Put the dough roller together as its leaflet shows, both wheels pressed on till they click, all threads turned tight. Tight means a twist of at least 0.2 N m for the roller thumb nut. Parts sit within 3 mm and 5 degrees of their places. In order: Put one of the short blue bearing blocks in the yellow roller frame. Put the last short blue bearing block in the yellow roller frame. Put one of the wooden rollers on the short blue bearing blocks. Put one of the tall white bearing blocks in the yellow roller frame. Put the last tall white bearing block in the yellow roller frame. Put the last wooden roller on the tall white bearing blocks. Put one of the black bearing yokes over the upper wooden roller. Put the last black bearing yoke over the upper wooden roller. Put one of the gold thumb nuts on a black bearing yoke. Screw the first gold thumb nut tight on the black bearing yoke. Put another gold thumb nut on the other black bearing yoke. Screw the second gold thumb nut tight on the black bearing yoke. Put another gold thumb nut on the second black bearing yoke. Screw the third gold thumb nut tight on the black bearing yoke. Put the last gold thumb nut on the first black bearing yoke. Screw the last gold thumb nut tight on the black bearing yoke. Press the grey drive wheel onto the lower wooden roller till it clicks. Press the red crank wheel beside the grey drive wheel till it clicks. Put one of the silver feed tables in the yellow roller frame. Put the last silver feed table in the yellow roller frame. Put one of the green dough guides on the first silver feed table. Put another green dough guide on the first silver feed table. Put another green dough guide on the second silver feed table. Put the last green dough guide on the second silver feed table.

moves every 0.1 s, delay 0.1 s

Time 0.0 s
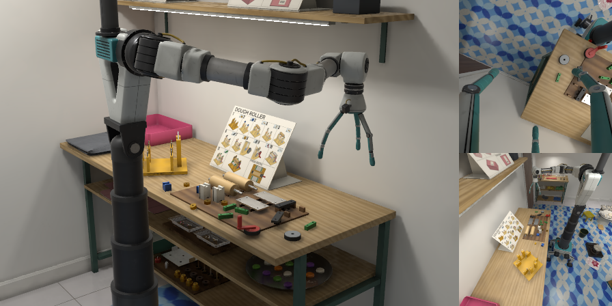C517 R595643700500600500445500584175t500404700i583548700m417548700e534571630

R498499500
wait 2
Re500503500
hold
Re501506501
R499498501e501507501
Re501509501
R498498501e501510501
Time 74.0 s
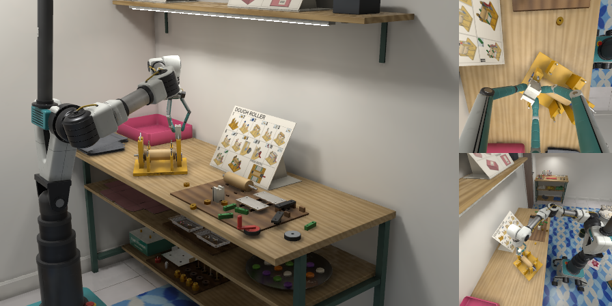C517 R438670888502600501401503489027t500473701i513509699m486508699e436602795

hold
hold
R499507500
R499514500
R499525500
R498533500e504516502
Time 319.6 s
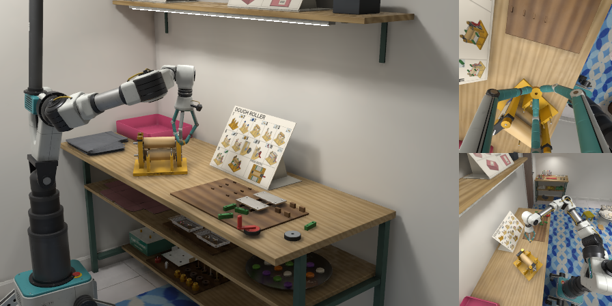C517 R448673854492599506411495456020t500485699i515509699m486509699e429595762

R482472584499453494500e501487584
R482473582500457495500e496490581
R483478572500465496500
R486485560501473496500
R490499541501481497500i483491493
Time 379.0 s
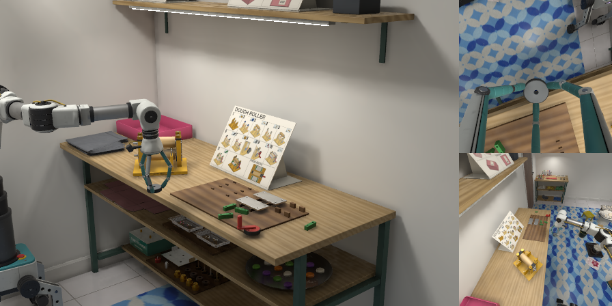C517 R427696772502600509520491597049t500469698i529517699m476515698e332623760

B496510499
B496510499
B497510500
Rt501526493m525485491 B497510500
B497509499
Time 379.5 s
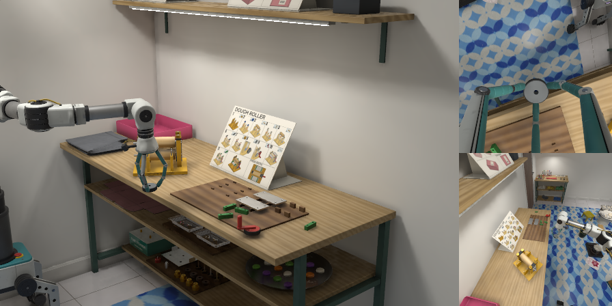C517 R422696775502600509521491597049t500469698i529517699m476515698e327623763

B498508499
B498508499
Rt501526493m524485491 B498508499
B498507500
B498506500
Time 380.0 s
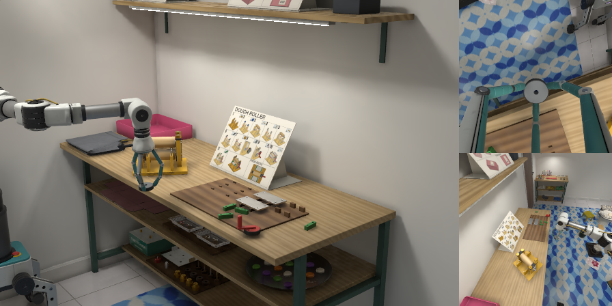C517 R418696777502600509521491597049t500469698i529517699m476515698e323623766

Rt501526493m523485492 B498505499
Rt501526493i467473485 B498504499
Rt501526493 B499503500
Rt501526493 B499503500
Rt501526493m522486492
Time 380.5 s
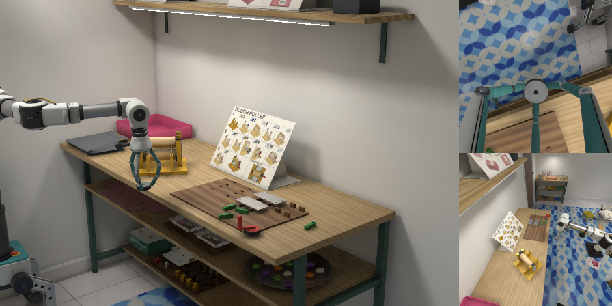C517 R416696779502600509521491597049t500469698i529517699m476514698e321623768

Rt501526493
Rt501526493i467472485m522486493
Rt501526493
Rt501526493
Rt501526493
Rt501526493
Rt501526493
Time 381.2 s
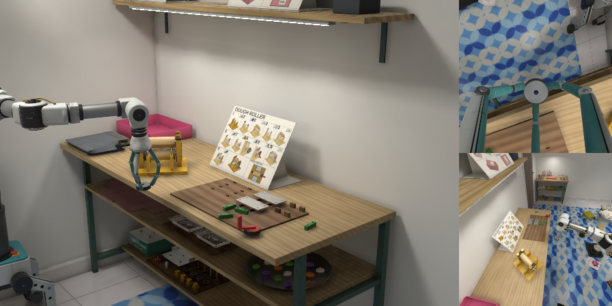C517 R416696779502600509521491597049t500469698i529517699m476515699e321623768

Rt501526493
Rt501526493
Rt501526493
Rt501526493
Rt501526493i467471485m521486493
Rt501526493
Rt501526493
Rt501526493m521487493
Rt501526493
Rt501526493i468471485
Rt501526493
Rt501526493
Rt501526493
Rt501526493
Rt501526493
Rt501526493
Rt501526493
Rt501526493
Rt501526493m520487494
Rt501526493i468471485
Rt501526493
Rt501526493
R498497501t501526493
R498492502t501526493
R496488506500499499500t501526493
R492488516500496496500t501526493
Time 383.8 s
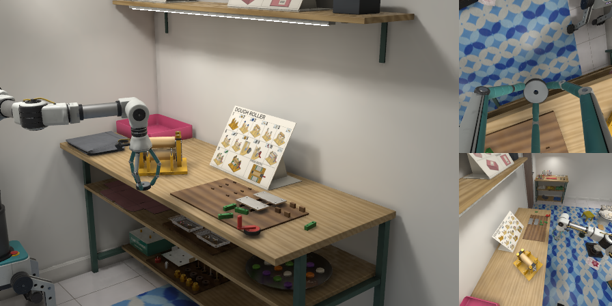C517 R416696779502600508521491597049t500468698i529516699m476515699e321623768

R486492529500491492500t501526493
R479497547499484485500t501526493
R473501561497477479500t501526493
R468503570495470473500t501526493
R465504575492466468500t501526493e452525472
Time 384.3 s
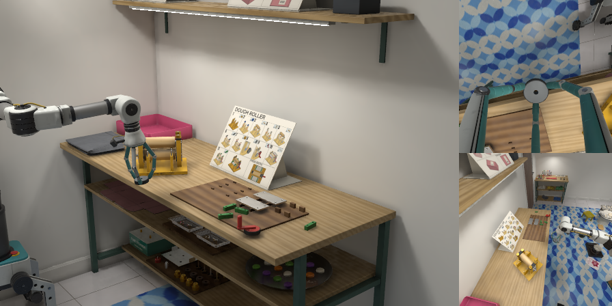C517 R412694791514599508506491599049t500468698i529516699m476514699e312628760

R465505575489463465500t501526493e454525476
R465506575486463464500t501527493
R466506573482464464500t501527493
R467506571479466464500t501527493m519486494
R468506569476468464500t501527493
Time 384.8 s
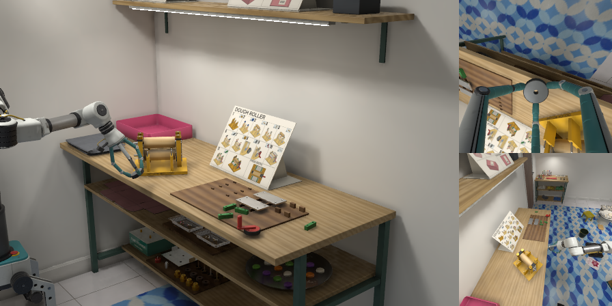C517 R402696818553584507461517590049t500468698i530516699m476514699e296636752

R469506568474471465500t501527493
R469507569471473465500t501527493
R470507569469476465500t501527493
R470508572467480465500t501527493i468471485e581506558
R470507574467483465500t501527493e584527574
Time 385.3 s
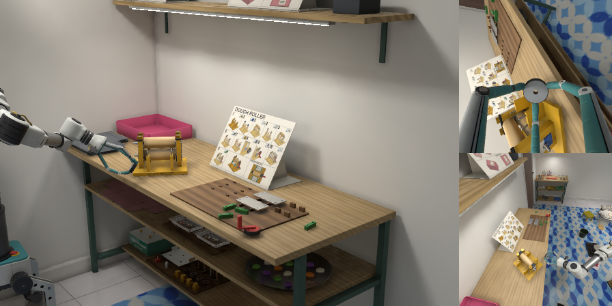C517 R393697844584555506451568555049t500468699i529516699m476514699e306633757

R469509578467487466500t501527493e580550589
R467510580469490469500t501527492e563569593
R471508570475494475500t501527492e540570582
R476506556481498481500t501527493e520562563
R488504538488500488500t501527493e508543541
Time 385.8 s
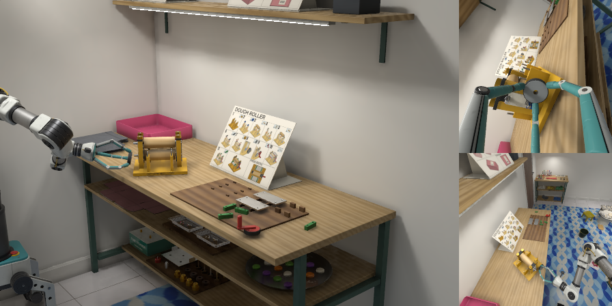C517 R384698873598518508482598510049t500468699i529516699m476514699e335650789

R501503523t501527493
R507502512497500497500t501527492
Rt501527492
Rt501527492
R501499501t501527493
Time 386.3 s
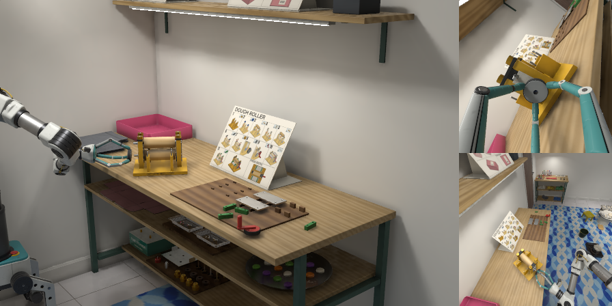C517 R383699883599508506492600500049t500468698i529516699m476514699e337660800

Rt501527493
Rt501527493
Rt501527492
Rt501527492
Rt501527493
Rt501527493
Rt501527493m519487494
Rt501527493
Rt501527493
Rt501527492
Rt501527492
Rt501527493
Rt501527493
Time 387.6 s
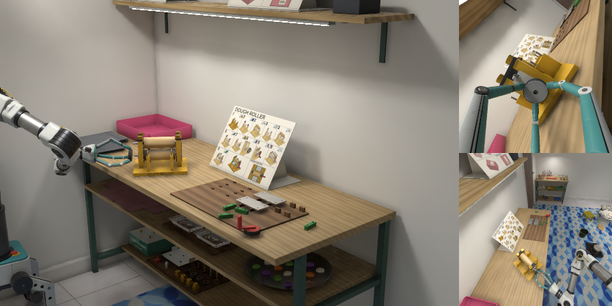C517 R384699883599508507492600499049t500468699i529516699m476514699e337660800

Rt501527493
Rt501527492
Rt501527492
Rt501527493
Rt501527493
Rt501527493
Rt501527492
R499500501500500498500t501527492
R500501501500500496500t501527492
R501502502500500493500t501527493
R502503502501500491500t501527493
R501502501501500492500t501527493e496512503
R500501501t501527492
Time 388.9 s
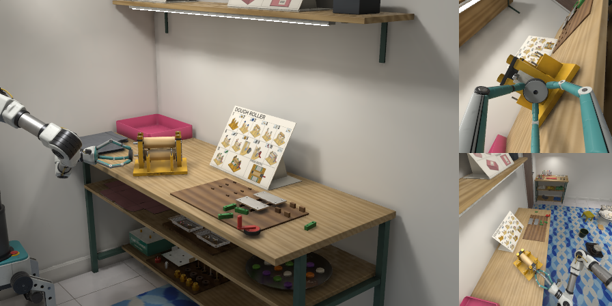C517 R384700884600502507498600500049t500468698i529516699m476514699e337662801

Rt501527492
Rt501527493
Rt501527493
Rt501527493
Rt501527492m518486494
Rt501527492
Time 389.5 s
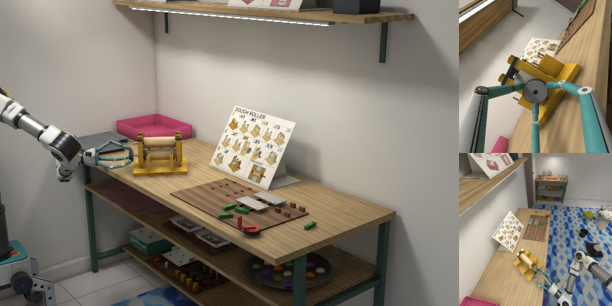C517 R385700884600498507502600500049t500468698i529516699m476514699e336664801

Rt501527493
Rt501528493m519487494
Rt501528493
Rt501528493
Rt501528492
Rt501528492
Rt501528492
Rt501528493
Rt501528493
Rt501528492
Rt501528492
Rt501528492
Rt501528493
Rt501528493
Rt501528492
Rt501528492
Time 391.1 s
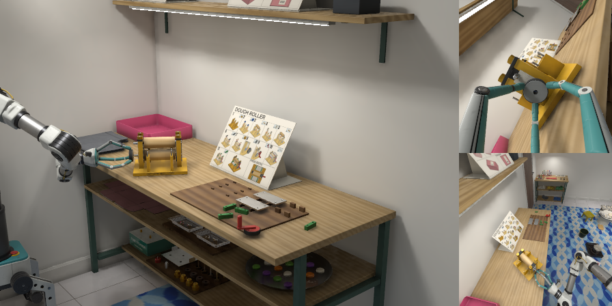C517 R385700884600498507502600500049t500468698i529516699m475513699e336664801

R499499500t501528492i469471486
Rt501528492
R501499500t501528492
R502499500t501528492
R503499500t501528492
R503499501t501528492
R502498501t501528492
R502498501t501528492
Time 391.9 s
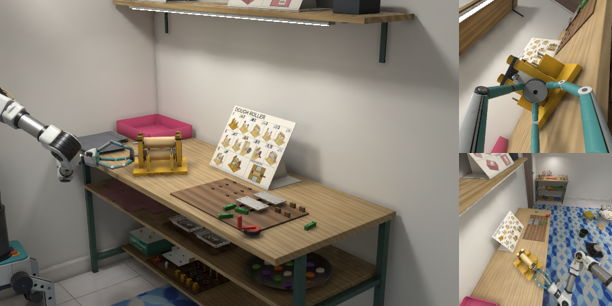C517 R386700884600498507502600500049t500468698i529515699m476513699e336664801

Rt501528492
Rt501528493
Rt501528493
Rt501528492
Rt501528492
Rt501528492
Rt501528492
R501499500t501528492
R504499501t501528493
R507499501t501528493
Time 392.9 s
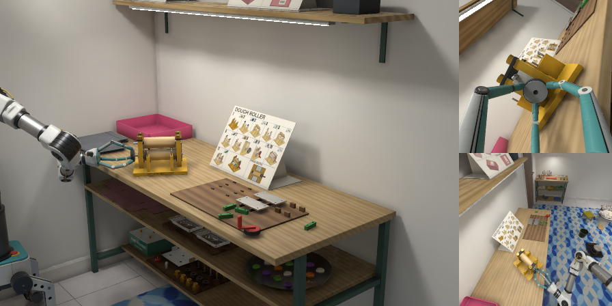C517 R387700884600498507502600500049t500468698i529516699m476514699e336664801

R508499501t501528492
R508499501t501528492
R508499501t501528492
R506498501t501528492
R504498501t501528492
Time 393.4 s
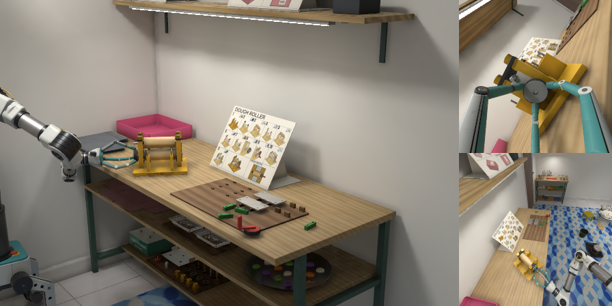C517 R390700884600498507502600500049t500468698i529516699m476514699e336663801

Rt501528492
Rt501528492
Rt501528493
Rt501528493
R500498500t501528492m518487494
R497498500t501528492
R495498499t501528492
